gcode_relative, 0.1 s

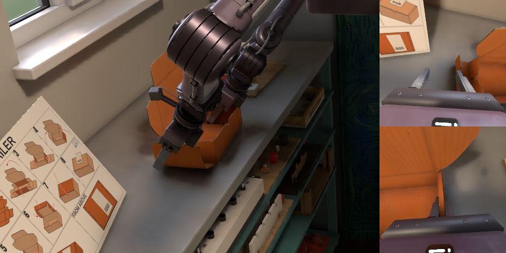R 486 -85 22, 60 8 -80, 13 -99 0, 9. L 430 244 91, 59 -3 -80, 7 -99 9, 66. Base. Camera -320 1284 774, 49 -76 -44, -87 -48 -14

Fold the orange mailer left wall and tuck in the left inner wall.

T1 G91 G1 X0.0 Y0.0 Z0.0 A0.0 B0.0 C0.0 S6.1
T2 G91 G1 X1.7 Y-14.8 Z6.8 A1.0 B-0.5 C0.6 S66.5
